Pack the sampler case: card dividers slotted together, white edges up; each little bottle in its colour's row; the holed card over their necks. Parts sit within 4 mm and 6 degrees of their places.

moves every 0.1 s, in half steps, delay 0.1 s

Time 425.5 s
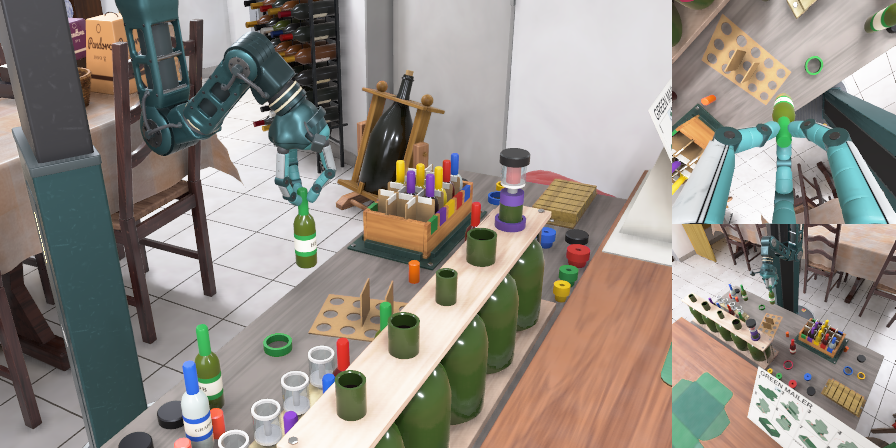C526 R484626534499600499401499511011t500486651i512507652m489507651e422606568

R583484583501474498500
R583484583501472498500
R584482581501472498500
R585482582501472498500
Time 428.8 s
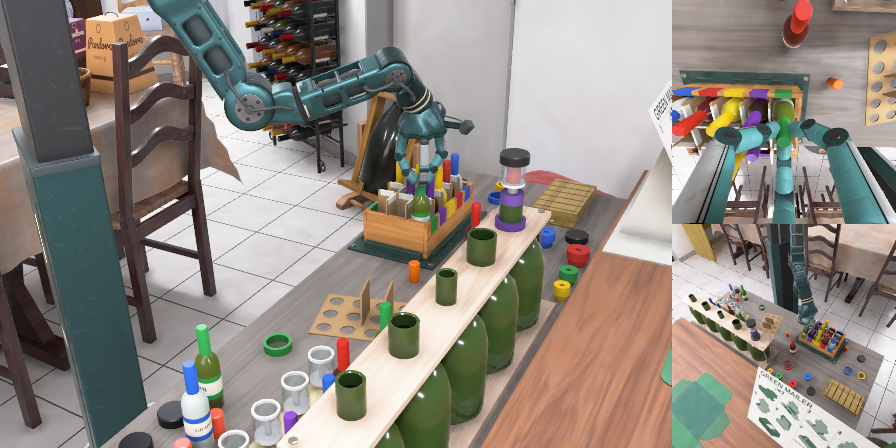C526 R538648588500600500414500449012t500485651i512507652m488507652e458598573

R497512501t500499500
Rt500499500i501501500m499501500
R498502499
hold
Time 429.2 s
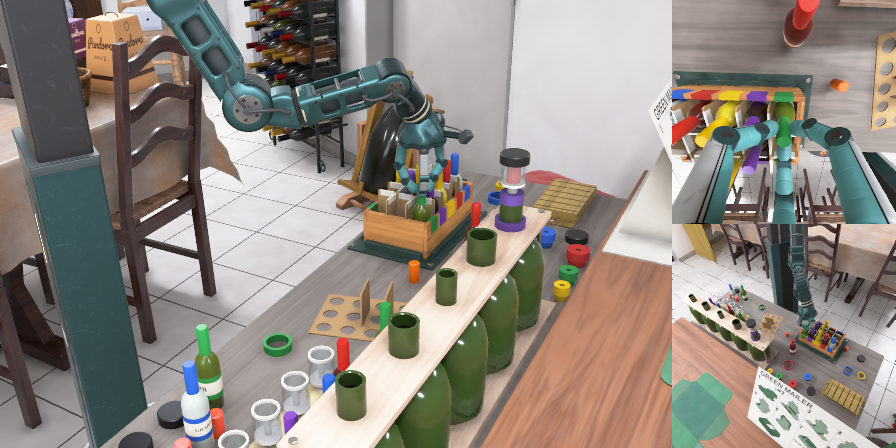C526 R538650588500600500414500449016t500483652i514508652m487508652e457598573

R500500500t500498499i501501499m499501499
R500486500t500497499i502501499m498501499
R498468499m499501500
R497450496500504500500t500496501i504502501m495503501
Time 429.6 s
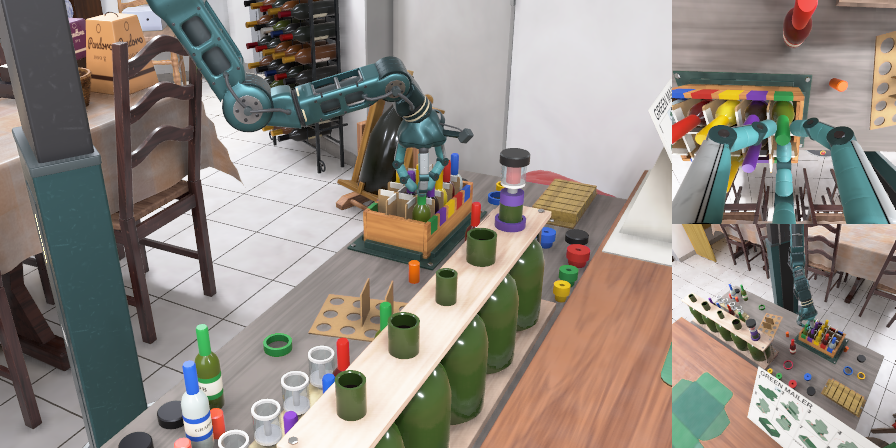C526 R538648588500600500414500449020t500481651i515509651m485508651e457598573

R494442490500508500500t500497501i504502501
R483444477500510500500
R471458462500510500500t500499501
R452476440501514503500m499501500
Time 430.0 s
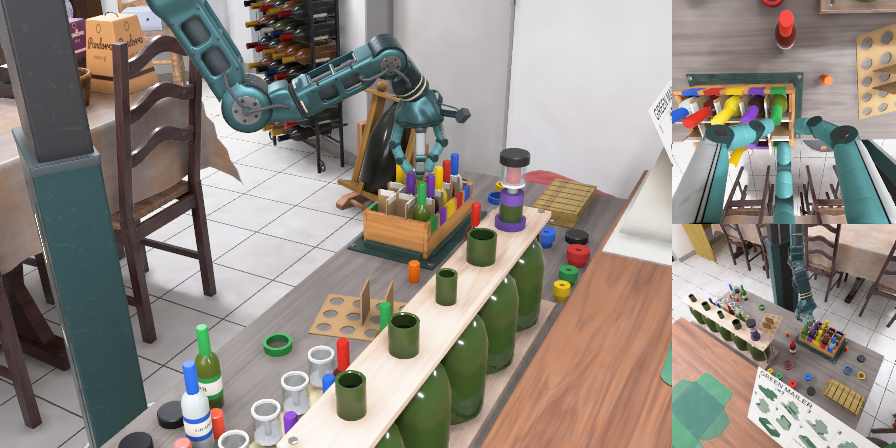C526 R536637585500600500411500454028t500478652i519511652m481511652e457598572

R440490425499516502500
R432498416499518502500
R430500415500516500500
R429502412500518500500i501500500
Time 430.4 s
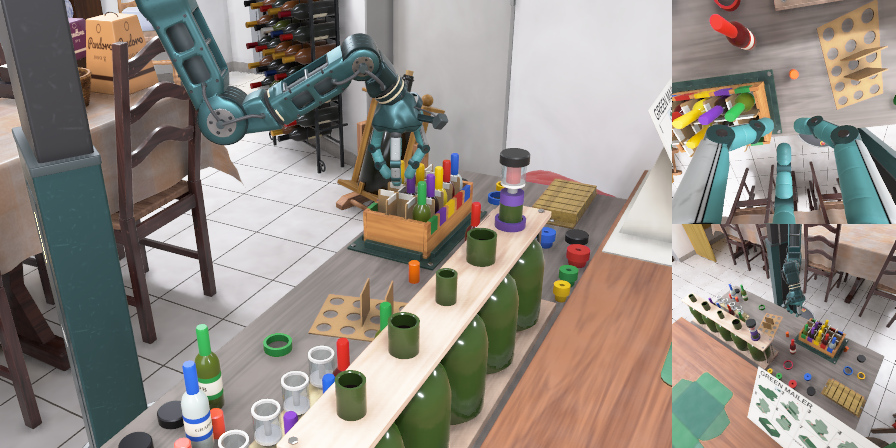C526 R522635567500600500406500466029t500477653i519511652m480511652e444603567

R431502413499518502500
R431502413499518502500
R431502413499516502500
R429502412499518502500
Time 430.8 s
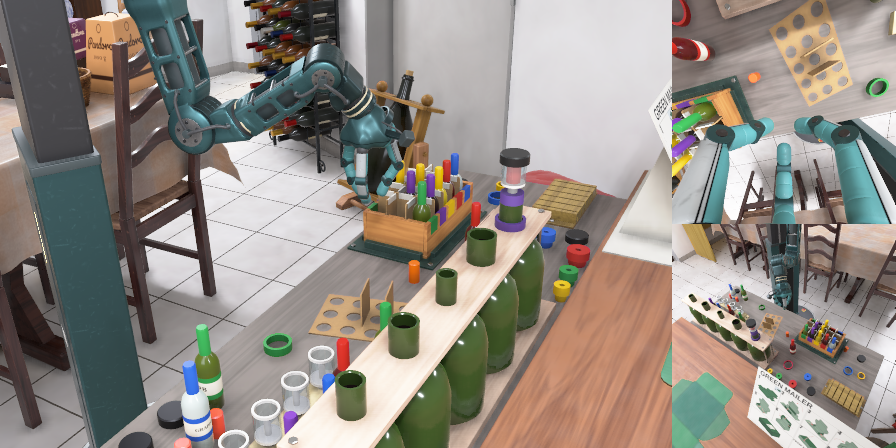C526 R509635552500600501403501476029t500477653i520512652m480511652e436605565

R429500412499518502500
R429500412499518502500
R432502411497518501500
R431502413497518501500
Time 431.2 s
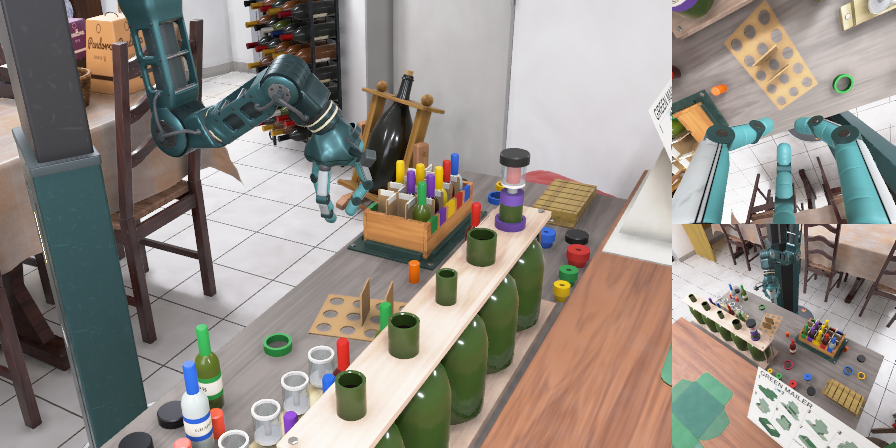C526 R494635534500600501401500489030t500477653i520512652m480511652e428606565

R431502413499518502500
R429500412499516502500
R430500410499516502500
R430502410499518502500
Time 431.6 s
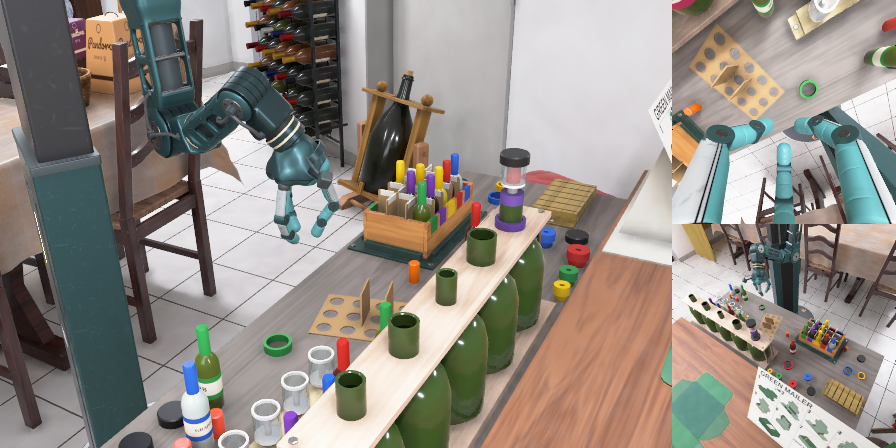C526 R480636516500600500400500501030t500477653i520512652m480511652e425606563

R431502413500518500500
R431500413500518500500
R429500412499518502500
R430500410499518502500
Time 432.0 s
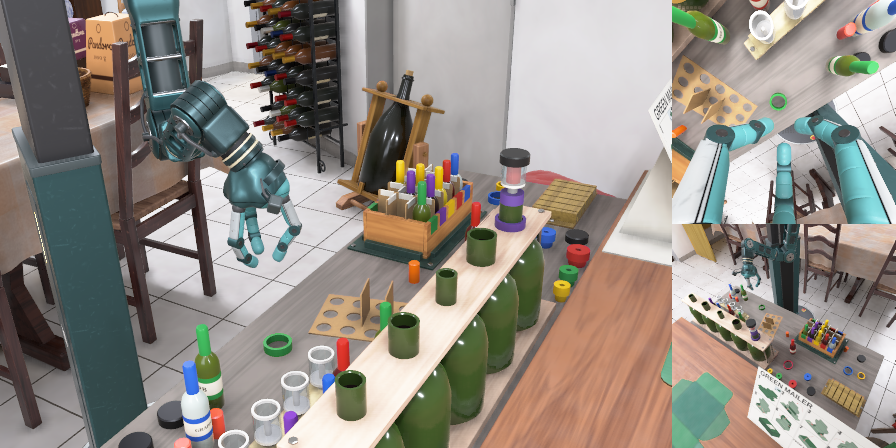C526 R466636498501600501401501514030t500477653i520512652m480511652e426605557

R431502413499518502500
R435502418499516502500
R440504425497516501500
R452516440497514501500
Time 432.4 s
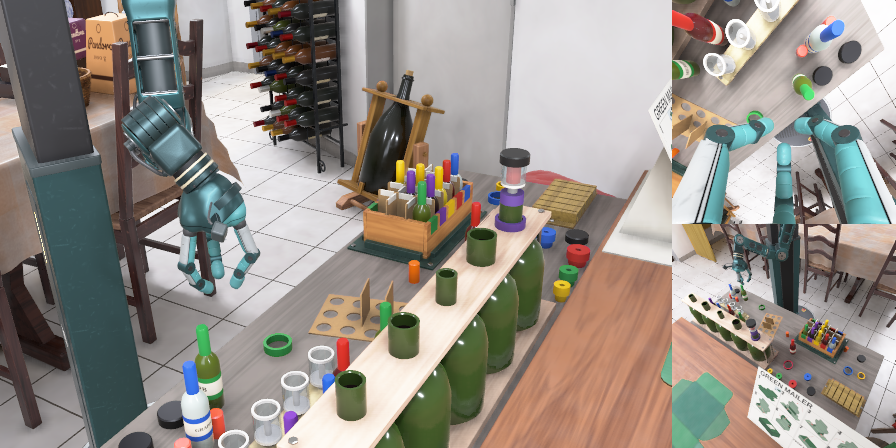C526 R452636480500600501403500526030t500477653i520512652m480511652e425603546

R467530460499510502500
R482536479499508502500
R493530492
R498520499
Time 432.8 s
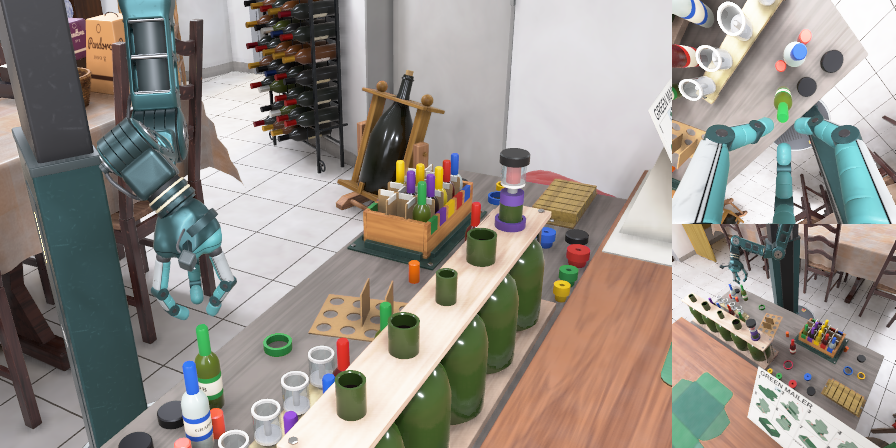C526 R446642472500600500406500533030t500477653i520512652m480511652e423602541

R500508500500502500500
hold
hold
R504512497
